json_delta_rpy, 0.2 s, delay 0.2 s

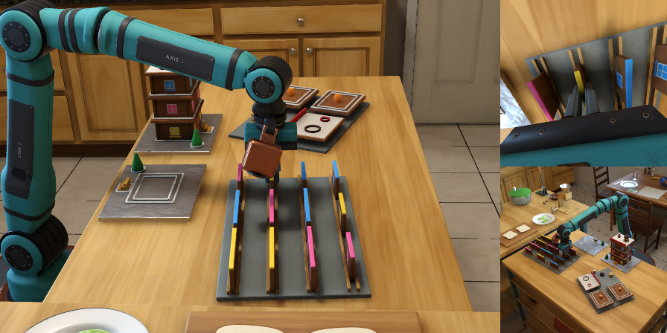R 727 14 912, 0 0 -100, 96 28 0, 8. Base. Camera 1120 -1228 1597, -30 84 -45, 95 31 -5

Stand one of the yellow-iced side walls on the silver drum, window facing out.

{"arm": {"position": {"x": -8.8, "y": -3.1, "z": 36.0}, "rotation": {"roll": 0.0, "pitch": 0.0, "yaw": 4.6}, "grip": 0.08}}
